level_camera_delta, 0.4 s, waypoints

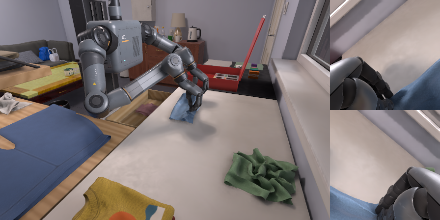R 129 378 744, -1 100 1, 91 1 -41, 0, tips 15 40 124, 24 48 124, 6 52 126, -13 48 121. L 193 388 947, -2 100 -1, -92 -1 39, 0, tips 18 -42 122, 24 -57 124, 6 -58 125, -13 -52 121. Base. Camera 1199, 0 47 88, 100 0 0

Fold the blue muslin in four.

R498486501500499498500t508540478i498482490m500485492r500500500 L504482499499500499500t504470484i498519492m500512495r500500500 B500500500
